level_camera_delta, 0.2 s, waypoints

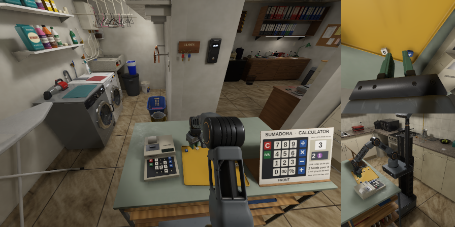R 153 629 530, 3 100 -7, -86 -1 -51, 23. Base. Camera 702, 0 57 82, 100 0 0

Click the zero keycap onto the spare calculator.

R534524517502498500500 B500500501
